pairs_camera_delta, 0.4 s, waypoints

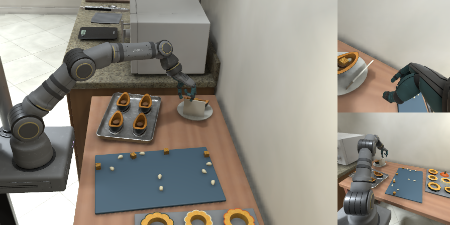R 69 -58 1385, -5 82 57, 93 25 -27, 17, tips 13 19 105, 13 60 106, 6 36 62. Base. Camera 1746, 5 -82 -58

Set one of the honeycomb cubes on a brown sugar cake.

position x=+45 y=+123 z=-106 rotation rx=+1.1 ry=-19.1 rz=-13.3 grip=+1 thumb thumb_x=+0 thumb_y=+0 thumb_z=+0 middle middle_x=+0 middle_y=+0 middle_z=-1 | base forward=+0 left=+0 turn_left=+0.0
